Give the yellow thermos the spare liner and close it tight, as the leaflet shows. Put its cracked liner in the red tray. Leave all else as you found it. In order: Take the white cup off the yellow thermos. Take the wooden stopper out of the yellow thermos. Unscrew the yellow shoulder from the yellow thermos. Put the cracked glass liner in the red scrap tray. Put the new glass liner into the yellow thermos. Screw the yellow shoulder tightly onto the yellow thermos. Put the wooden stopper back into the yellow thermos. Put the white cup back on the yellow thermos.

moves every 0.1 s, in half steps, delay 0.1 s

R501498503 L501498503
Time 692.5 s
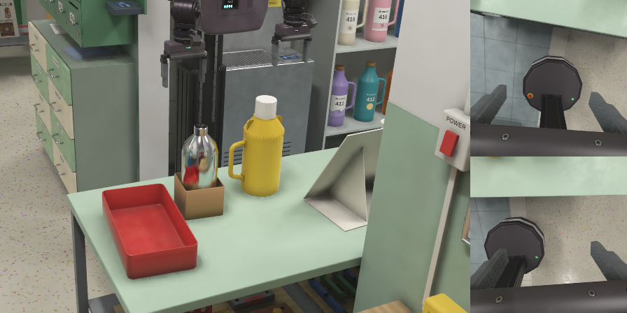C526 R471667714500600500414500449110e408576746 L554665768500600500414500449110e580546824

R501492504 L501494503
R501480504e503480497 L501482503e499484496
R501464504e503462497 L501464504e499466496
R501452503e505454498 L501452504e501456498
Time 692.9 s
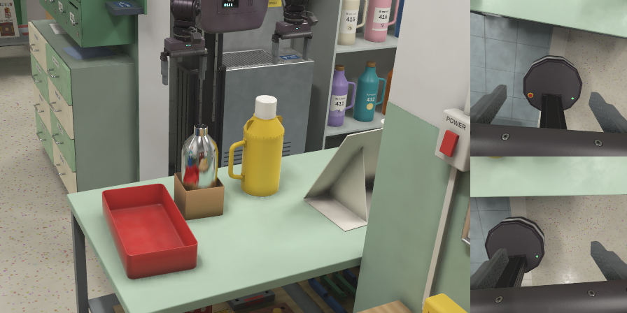C526 R471664714500600500414500449110e408574746 L554662768500600500414500449110e580544824

R499446504e504454501 L501446504e499456504
R499450502e504456499 L501452503e499460502
R501460503e505460498 L499460502e499464496
R501464503e506460496 L499464502e500464494
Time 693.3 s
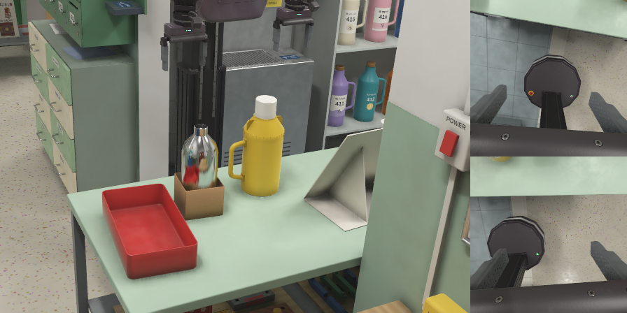C526 R471653714500600500414500449110e408562747 L554650768500600500414500449110e580532825

R501468503e504462495 L501468503e500464489
R499480504e505470493 L501482503e500474487
R501492504 L501494504
hold
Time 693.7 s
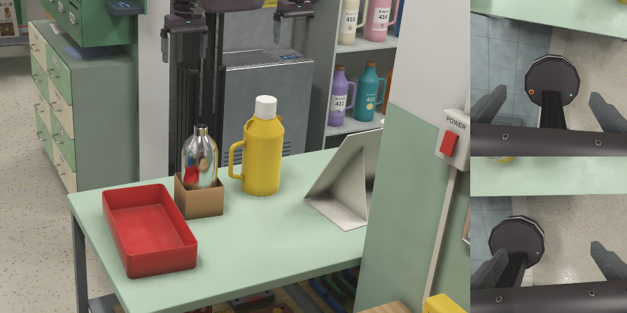C526 R471649714500600500414500449110e408557746 L554646768500600500414500449110e580527823

hold
hold
hold
B503497499
B509489497
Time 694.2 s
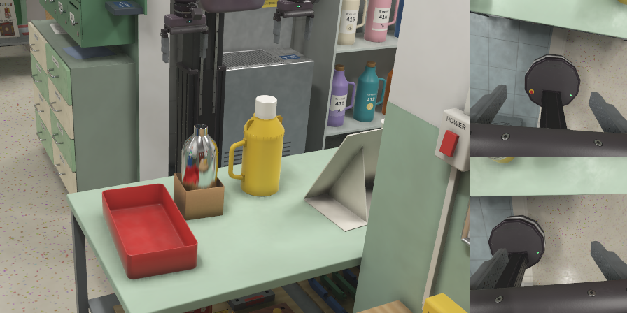C526 R471649714500600500414500449110e408557746 L554646768500600500414500449110e580527823

B517478494
B525468491
B532460489
B537455487
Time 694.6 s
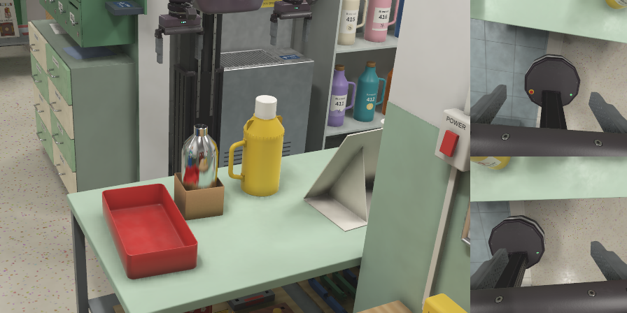C526 R464648702500600500413500451110e400557732 L548646755500600500413500451110e573527805

B538453486
B537453486
R500494511 B534457488
B529463490
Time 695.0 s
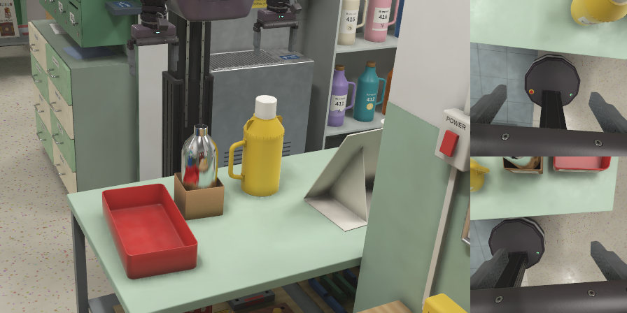C526 R450649680500600501411501454110e389557717 L536646730500600501411500454110e565527784

B522472492
B515481494
B507492498
hold
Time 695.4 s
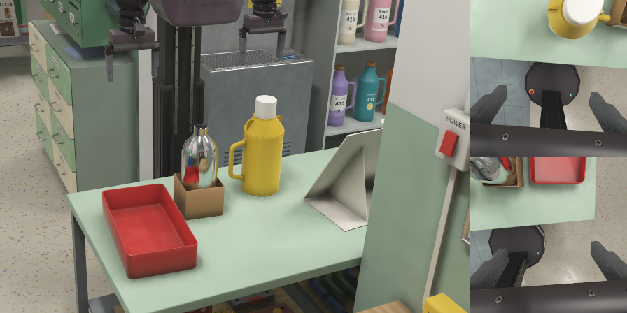C526 R439649665500600500410501457110e379557704 L526646713500600501410500457110e557527767

hold
hold
L497500497
hold
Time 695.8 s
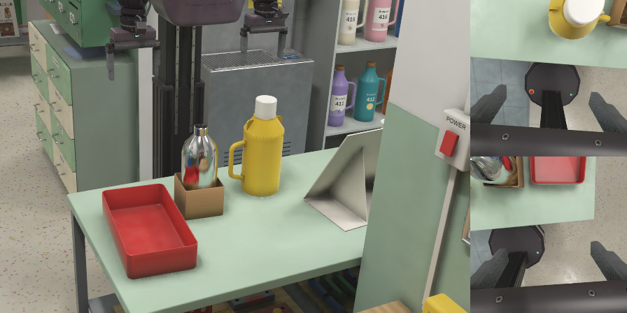C526 R441648667500600500410500456110e380557704 L527646715500600500410500456110e557527767

hold
hold
hold
hold
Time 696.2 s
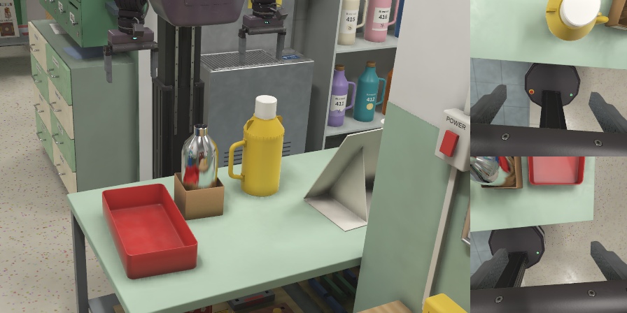C526 R439649665500600500410501457110e379557704 L526646713500600501410500457110e557527766

hold
R499500502
R498502499
R498506499499498497500
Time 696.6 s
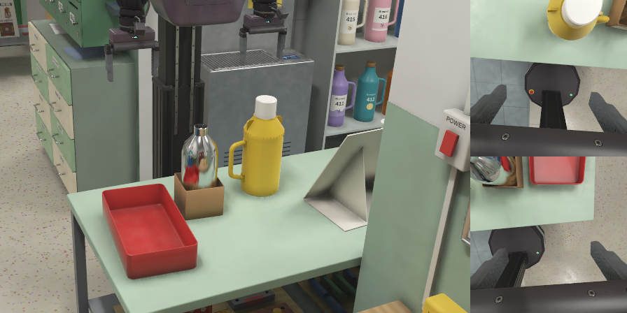C526 R440649666500600500410500457110e379557704 L527646714500600500410500456110e557527767

R498508499498496495500e494502506
R496510499496494494500e492498510
R497510497494494494500e490502509
R497514497493492491500e488506511
